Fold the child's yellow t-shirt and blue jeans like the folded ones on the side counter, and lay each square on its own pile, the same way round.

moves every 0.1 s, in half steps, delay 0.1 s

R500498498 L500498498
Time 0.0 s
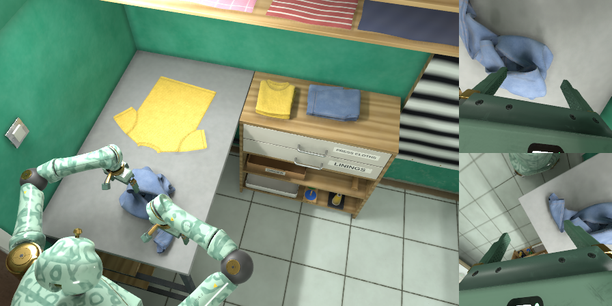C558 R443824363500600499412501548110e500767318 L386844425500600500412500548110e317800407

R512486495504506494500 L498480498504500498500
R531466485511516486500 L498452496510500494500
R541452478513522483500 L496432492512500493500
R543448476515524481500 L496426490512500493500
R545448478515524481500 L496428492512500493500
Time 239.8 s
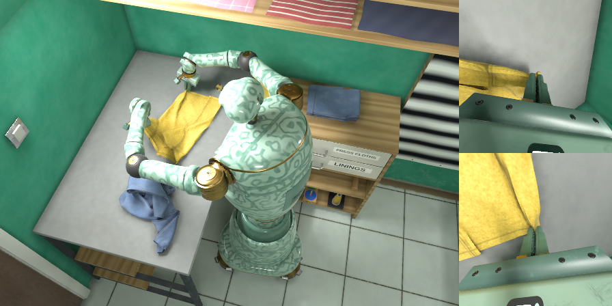C558 R440875581483598509412481544005e520806561 L386860517472590533442457569003e407810426

R512484495504500508500 L525476485502482502500
R514484493504500508500 L529478483502480502500
R514486493504500508500 L535480482502482502500
R516488493504500506500 L539484480502482504500
R518488493504502506500 L541486478502482504500
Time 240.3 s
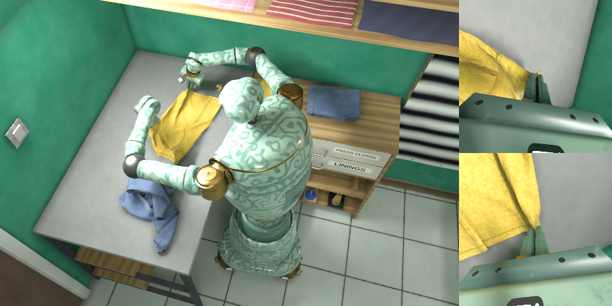C558 R444871579476596512414473544005e529805565 L394855513464588530433453557003e406806424

R520490491504502508500 L543490476502482502500
R522492491504500508500 L545492474502482502500
R523494489504500508500 L547496474502480504500
R523496489504500508500 L547500474502480504500
R522498491506500508500 L549504474502482504500
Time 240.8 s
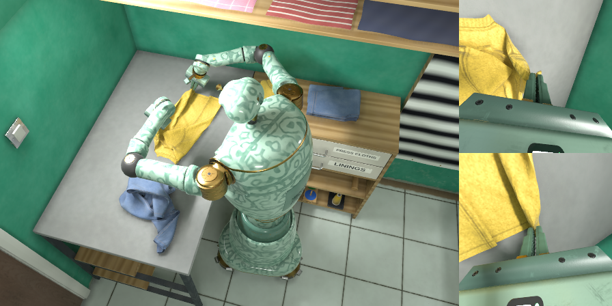C558 R449869577469594516417465543005e538805568 L406853506456586526426449543003e405803425

R521500489504502508500 L549506474502482504500
R521502489504502508500 L547510474502482504500
R522504491504500508500 L547516474500480502500
R520506491504500508500 L545518474500480502500
R518508491504500508500 L543520476500482504500
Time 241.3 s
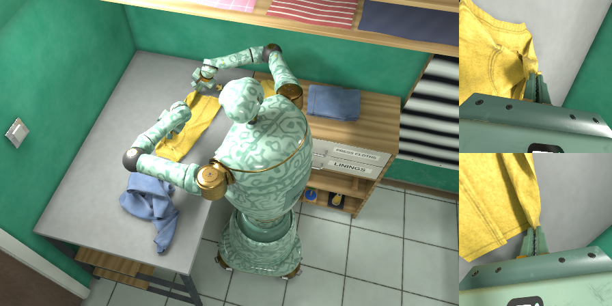C558 R455870574462590520420457542004e547806570 L419856499449584519421445529003e407801430

R518508493506500508500 L539524480500482504500
R516508493506502508500 L535526482502480504500
R514512493504502506500 L531528481502480504500
R512514495504500506500 L527532483500482504500
R510512494504500508500 L523534487500482504500
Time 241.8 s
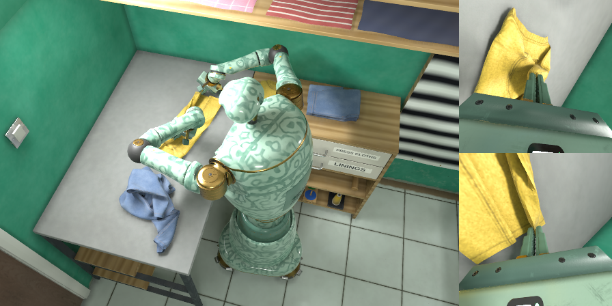C558 R459873572456587524424450541004e553809570 L429863494443581511420442514003e412800440

R508514496504500508500 L518534491500482504500
R506514498506502508500 L512534495500482504500
R504514498506502508500 L508532496500482504500
L504520496
L502506498500496500500
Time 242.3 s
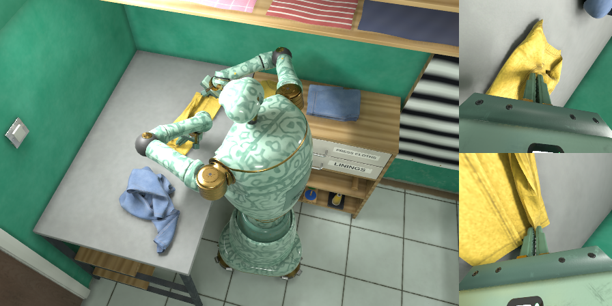C558 R461877572450582527428443540004e557812569 L432872493438579501421438501003e417803447

R500498498
hold
hold
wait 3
R502498498500500500510 L504500498500500498505
R504496496498498496507 L506500498500500496508
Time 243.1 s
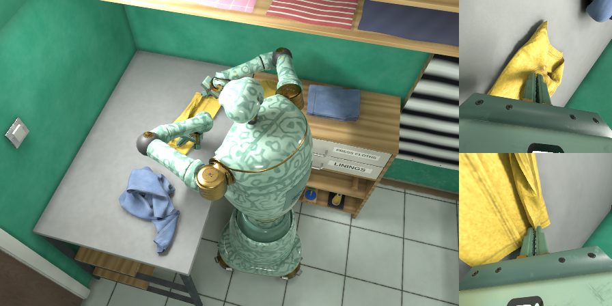C558 R461877571450582527428443540004e557812569 L432872493439579500421439501003e417803446

R504494496496498496500 L508498498500500496500
R504496496496500496500 L506498498500500496505
R504496496498500496500 L506498498500502496500
R504496496498500494508 L508498496500502496506
R504496496498500494500 L508498496500500496500
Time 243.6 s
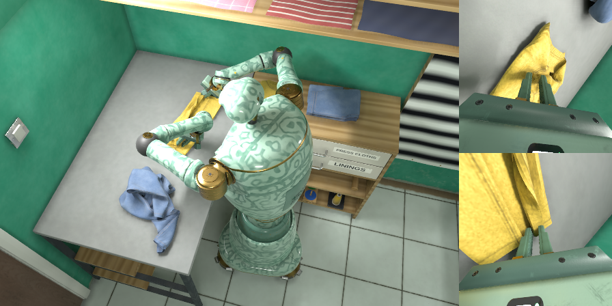C558 R462876571453585525425447540011e556811569 L434872492442581501419442501022e416803446

R504496496496500496512 L506496498500500494500
R506492496494500492500 L508492500498504490500
R508486496494500490512 L510486498499508486503
R508484494495500488500 L510484498499510484500
R510484494495500488500 L510484498499508484500
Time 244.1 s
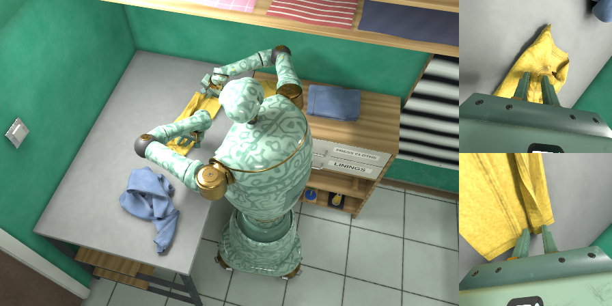C558 R463874570460589521422454542025e554808570 L436870492450587502414450505025e414803442

R510486494493500488500 L510484498499508484500
R510486494493500488503 L510484500499510484503
R508484494495500488500 L510484498499510484500
R508480490495500488521 L508480498499510484520
R501458478493500486500 L492458496497514482500
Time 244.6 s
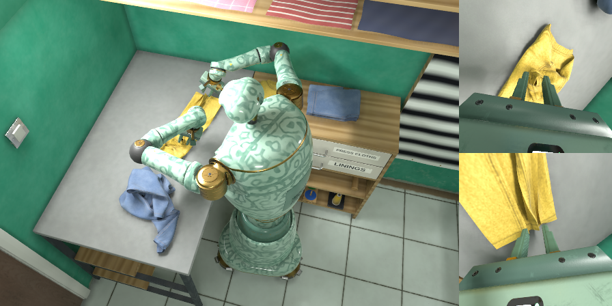C558 R466870568471594516417467545042e552804570 L439866492464593505408464513042e410803436

R494434464489500483520 L476436493497520480521e474482449
R488420455489500481500 L466424490495522478500e475480445
R488418455491500480521 L464424488495522478520
R490418457491500482500 L464424490495524478500
R490420457489500481520 L466424490495524478521
